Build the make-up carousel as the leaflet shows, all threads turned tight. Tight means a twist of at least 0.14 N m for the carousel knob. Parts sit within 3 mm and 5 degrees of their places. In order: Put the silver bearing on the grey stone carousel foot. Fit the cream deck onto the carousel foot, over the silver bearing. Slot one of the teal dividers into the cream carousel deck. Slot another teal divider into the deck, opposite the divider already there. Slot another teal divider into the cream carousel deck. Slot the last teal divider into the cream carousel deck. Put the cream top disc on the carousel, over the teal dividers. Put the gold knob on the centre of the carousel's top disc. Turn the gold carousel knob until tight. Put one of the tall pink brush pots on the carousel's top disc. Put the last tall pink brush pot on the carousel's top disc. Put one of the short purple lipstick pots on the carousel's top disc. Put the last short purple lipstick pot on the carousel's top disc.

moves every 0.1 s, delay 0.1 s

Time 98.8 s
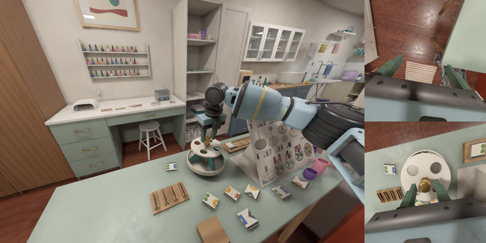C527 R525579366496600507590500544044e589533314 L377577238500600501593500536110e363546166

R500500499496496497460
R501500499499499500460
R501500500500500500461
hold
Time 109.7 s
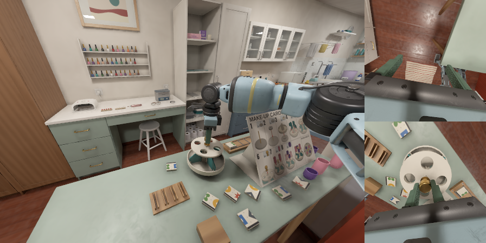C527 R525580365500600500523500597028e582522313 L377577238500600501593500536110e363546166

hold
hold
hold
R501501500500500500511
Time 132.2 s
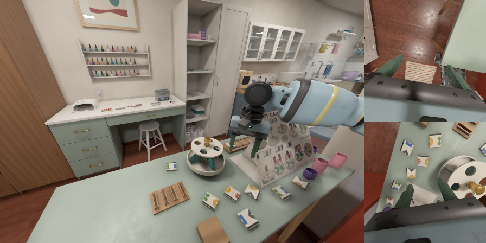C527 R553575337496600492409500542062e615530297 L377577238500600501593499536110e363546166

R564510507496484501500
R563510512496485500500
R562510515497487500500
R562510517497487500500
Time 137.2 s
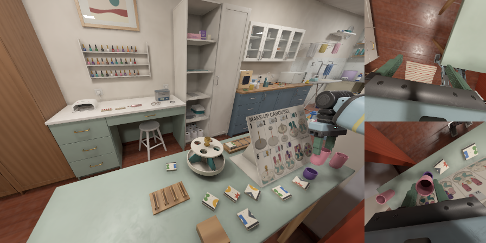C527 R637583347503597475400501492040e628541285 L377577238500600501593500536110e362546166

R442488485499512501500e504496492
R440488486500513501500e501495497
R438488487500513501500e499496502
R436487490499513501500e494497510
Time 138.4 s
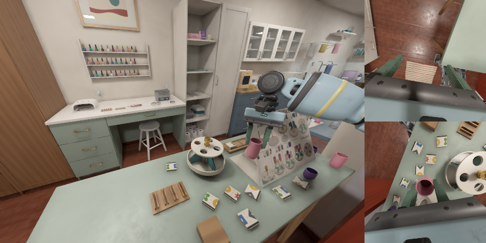C527 R559567342489597477412501548040e615531298 L377577238500600501593500536110e363546166

R458501547500511500500e449485528
R467504551500510501500e447491526
R473505551501510501500
R478506544501509500500
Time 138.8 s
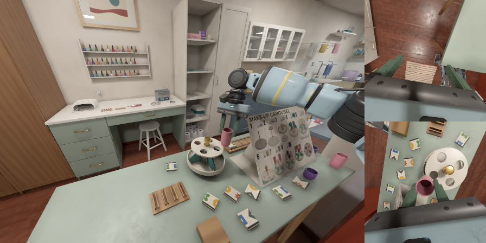C527 R541567361485596478421501561040e593525310 L377577238500600501593500536110e363546166

R481506534501508500500
R485505520501506500500
R489503508501505500500
R493502502
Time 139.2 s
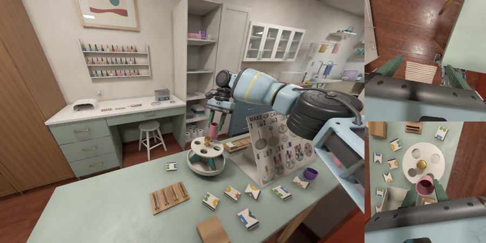C527 R532569375482597481429501570040e575527316 L377577237500600501593500536110e363546166

R496501500500502500500
hold
hold
hold
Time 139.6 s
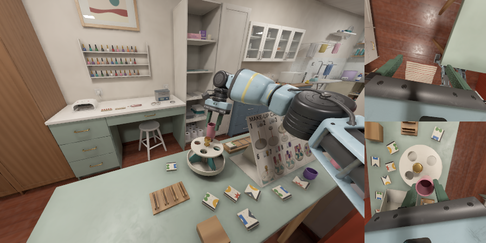C527 R530570376482597482431501573040e574527317 L377577237500600501593500536110e363546166

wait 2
R499505500501500500500
R499510499501500501500
R499512499
R500511500
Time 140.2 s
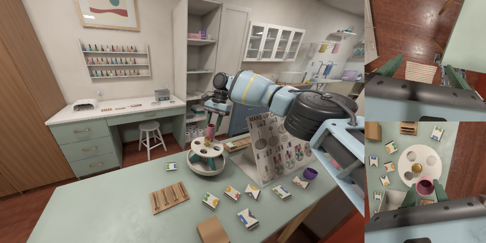C527 R530572376481597483431500573040e575528317 L377577237500600501593499536110e363546166

R500509501
R500507500
R500504500
R500503500
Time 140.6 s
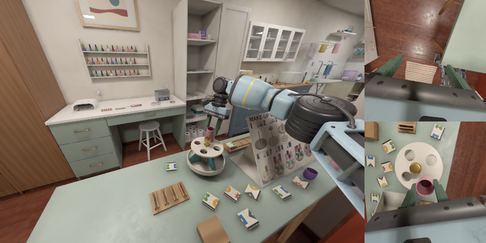C527 R530576376481597483431500573040e576530317 L377577237500600501593500536110e363546166

hold
hold
R499502500501500500513
hold
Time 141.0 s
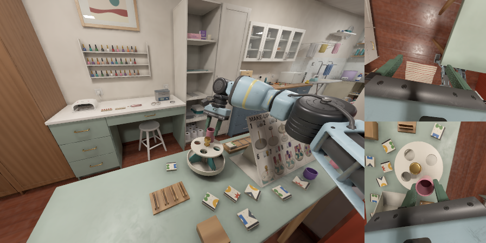C527 R530576376481597483431499573040e576530317 L377577238500600501593500536110e363546166

R500501500500500500500
hold
hold
hold
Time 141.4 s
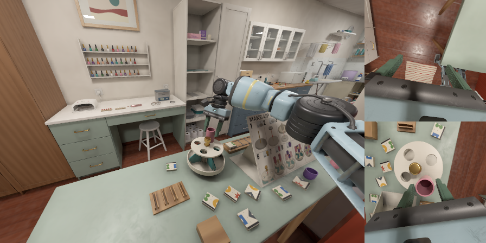C527 R530577376481597483431499573053e577530317 L377577237500600501593500536110e363546166

R500493500
R500486500e496491499
R500477500e494487498
R500474498500499500500
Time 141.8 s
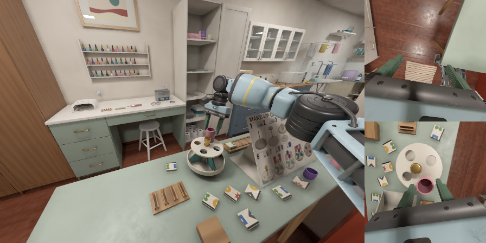C527 R530573376481597483431499573053e576528317 L377577238500600501593500536110e363546166

R502479490500495500500
R505489480499490501509
R511494465498484501500
R516496453497479501500e541497486
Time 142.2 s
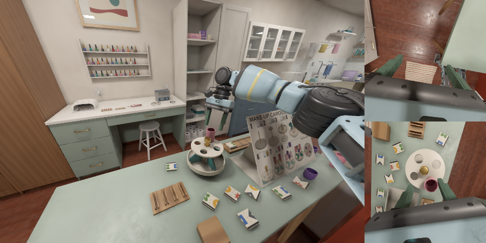C527 R531566370482596481424499565062e579525315 L377577238500600501593499536110e363546166

R524499447497475502500e547501482
R532501446497473502500e547504480
R543503455496471501500
R552506465496470501500
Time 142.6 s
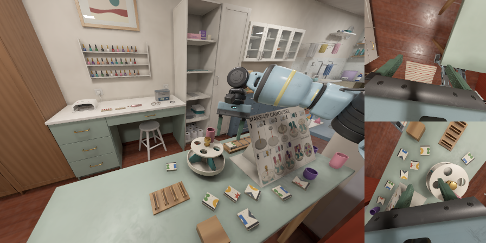C527 R542565348489595472406499533062e598525308 L377577238500600501593499536110e363546166

R559508480496471500500
R564508491496472500500e526510483
R565509501496474499500e519499484
R565509507496475499500e513490485
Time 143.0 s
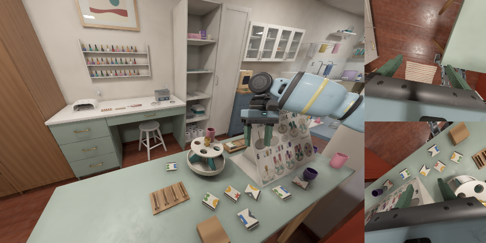C527 R568568340502594465400499492062e612530300 L377577237500600501593499536110e363546166

R564509511497477499500e509488488
R566509514497477498500e507492490
R565508516498478498500e505497494
R564509517498478498500
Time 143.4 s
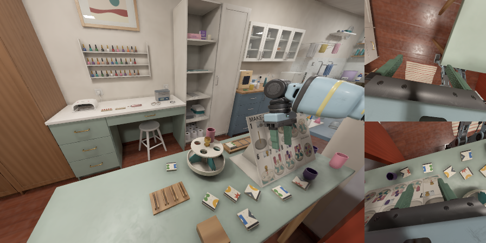C527 R595572345515592464409499459062e617527294 L377577238500600501593499536110e363546166

R564508518498478498500
R565508518498478497500e504516501
R565508517499478497500e505518501
R565509516499477497500e504514501
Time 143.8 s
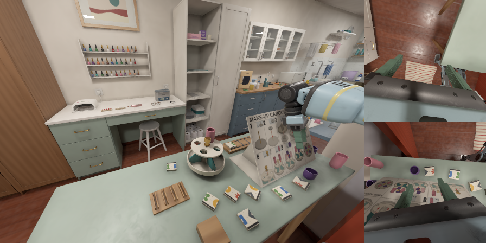C527 R622575352528591468426499432062e618530294 L377577238500600501593499536110e363546166

R567508515499476497500e504513500
R566508513499476496500
R566508511499475496500
R566509510499473496500
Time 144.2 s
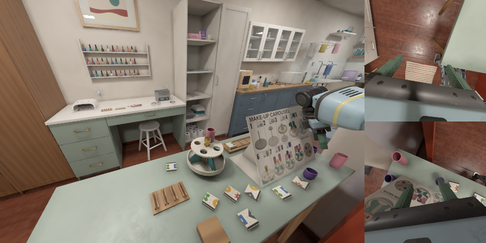C527 R649579358540589478454499411062e620536293 L377577238500600501593499536110e363546166

R566510508499472496500
R564513507500472496500
R556516506501473496500
R544518504501476496500
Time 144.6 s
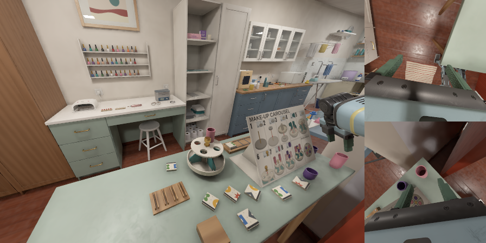C527 R676584362549587496493499400062e622539291 L377577238500600501593499536110e363546166

R529515503501483496500
R515511502501490498500
R506506502500495499500
R504503501500498499500
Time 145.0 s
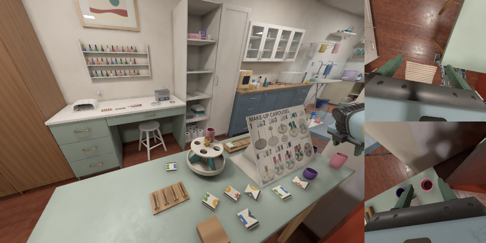C527 R686590362552585507515500401062e626543288 L377577238500600501593499536110e363546166

R502502501
hold
hold
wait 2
R500506500
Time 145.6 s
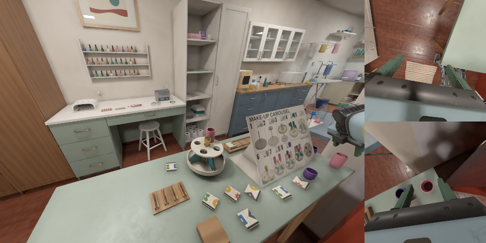C527 R687591363553585508516500401062e626544288 L377577238500600501593500536110e363546166

R500514499
R501521499
R501525500
R500520500
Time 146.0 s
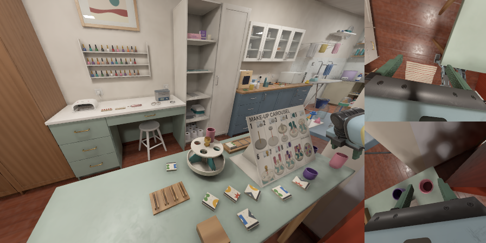C527 R687596362553585508516500401062e626545288 L377577238500600501593500536110e363546166

R500512500
R500506500
R500504500
hold
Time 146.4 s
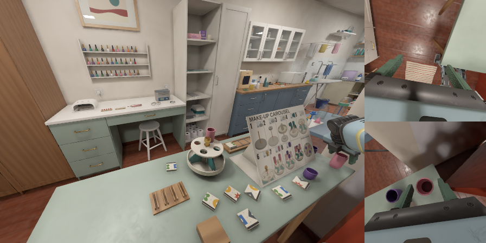C527 R687602362553585508515500401062e625547289 L377577238500600501593500536110e363546166

hold
R500500500501499500475
hold
R500500500
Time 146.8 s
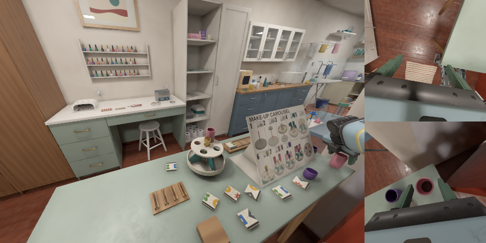C527 R687603362553585509516500401062e626547288 L377577238500600501593500536110e363546166

hold
hold
hold
R499494501500501500500
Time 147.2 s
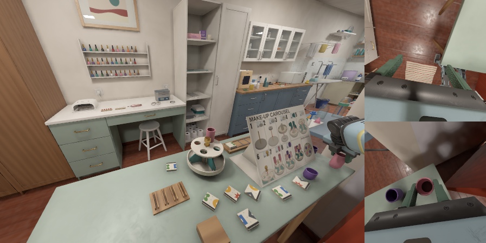C527 R687603362553585509516501401040e626547288 L377577238500600501593500536110e363546166

R496486501
R484477502500502500500
R472471502500503501500
R459467501500503501500
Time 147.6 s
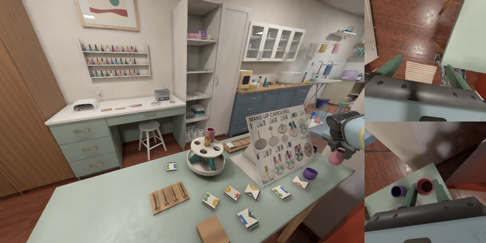C527 R682596363553585508514501401040e627546287 L377577238500600501593500536110e362546166

R450468499499502500500
R444471496
R442474494
R440477492500498500500
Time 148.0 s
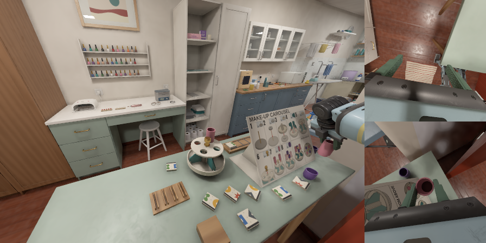C527 R661582362553585507512500401040e630544282 L377577238500600501593500536110e363546166

R440480490500496500500
R439483488499495501500
R439485487499494501500
R438488486499492501500
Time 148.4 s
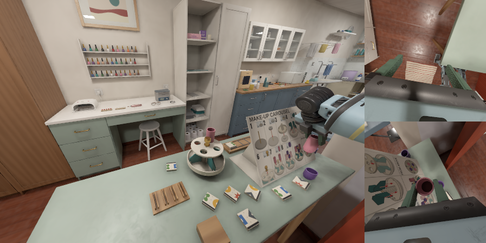C527 R635574358552585510518501402040e631544281 L377577238500600501593500536110e363546166

R438490484499491501500e495492505
R438492482499490500500e494490507
R439493481499489500500e493488508
R438495480499487501500e491486510
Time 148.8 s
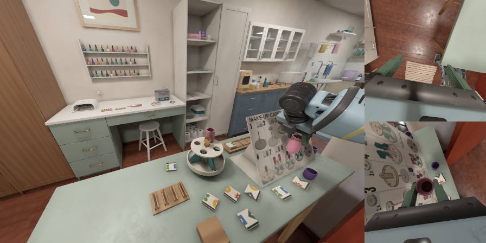C527 R609569351551584518531501405040e629541283 L377577238500600501593500536110e363546166

R437496480499486501500e488483513
R437498480499486500500e484482517
R437499479499485500500e480480519
R437500480499484501500e477480520
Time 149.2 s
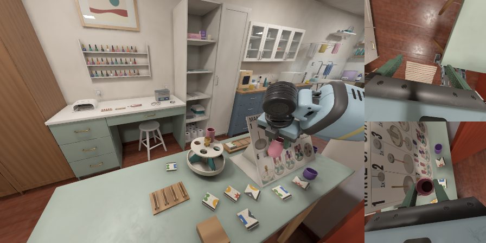C527 R583567342547584527550501413040e624534288 L377577238500600501593500536110e363546166

R436501482499483501500e473479522
R435502484499482501500e466478524
R434502487499482500500e461478525
R434502495499481500500e456481525
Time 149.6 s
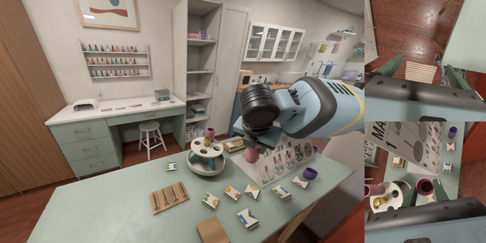C527 R556567335538584538570501428040e613525297 L377577238500600501593500536110e363546166

R435502506499481501500e455485523
R442502522499482501500e459490519
R450501536499484501500e463495516
R463502543499487500500
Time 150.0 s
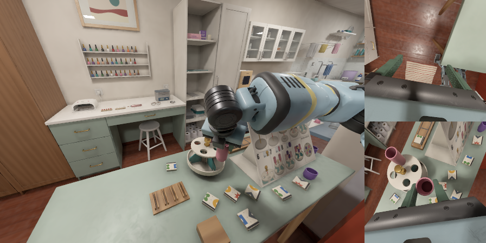C527 R530567340527584546586500449040e594518307 L377577238500600501593500536110e363546166

R474503542500489500500
R484504531500491501500
R491504519500494501500
R496503509500496500500
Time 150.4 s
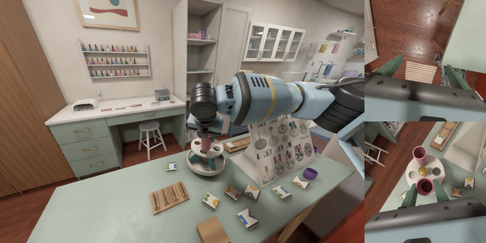C527 R520568355520585549593500462040e585520311 L377577238500600501593500536110e363546166

R498503505
hold
hold
hold
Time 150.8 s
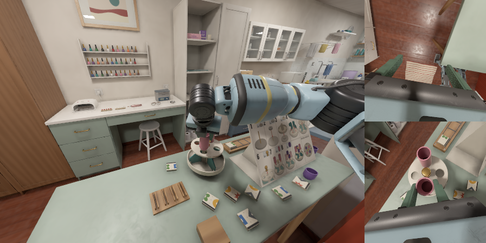C527 R519569357519585550593500464040e584521312 L377577238500600501593500536110e363546166

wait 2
R500504500
R500507499501500501500
R500510499
R501510499
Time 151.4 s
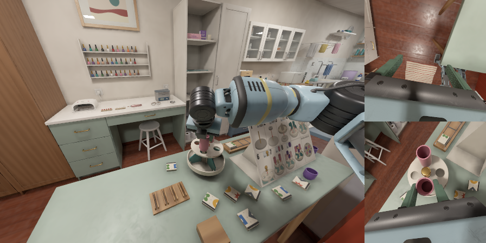C527 R519571357518584550593501464040e585521312 L377577238500600501593500536110e363546166

R501510500
R500509500
R499507500
R499505499
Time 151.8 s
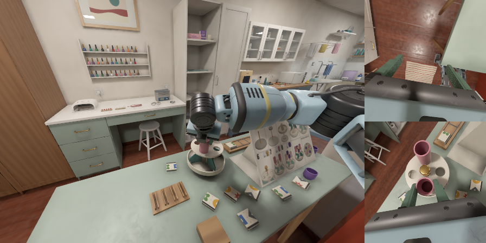C527 R520575357518585550593501464040e585523313 L377577238500600501593500536110e363546166

R500503500
R500503500e500497499
hold
hold
